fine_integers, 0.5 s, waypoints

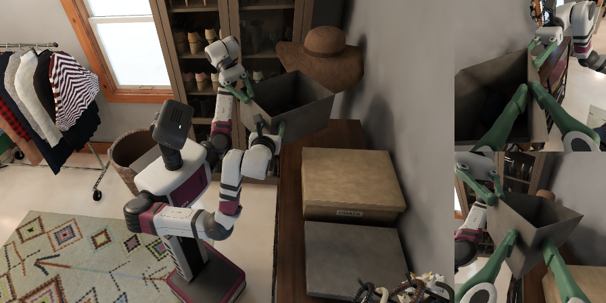R 359 205 1605, -37 91 -20, 93 38 -1, 45. L 236 252 1634, 86 -27 -43, -31 -95 -4, 4. Camera 725 -377 2193, -49 50 -71, 77 63 -9
35936,20472,160456,-10362,-15348,-8369,4523,23596,25242,163366,25087,-4413,15986,355

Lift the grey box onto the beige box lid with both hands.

46615,15933,160603,-13403,-13834,-10772,2820,36911,24460,163501,22753,-8581,14650,0
